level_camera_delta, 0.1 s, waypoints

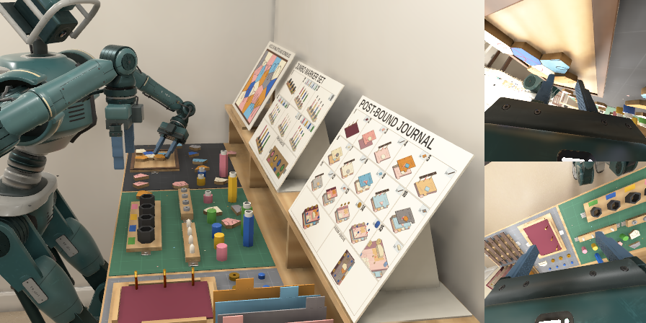R -254 362 1122, 1 100 0, -1 0 100, 110. L -296 619 1947, -39 69 -61, 91 17 -38, 41. Base. Camera 652, 1 31 95, 100 -2 0

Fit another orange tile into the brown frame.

R500500500500500501500 L500499500499500501493 B500499500
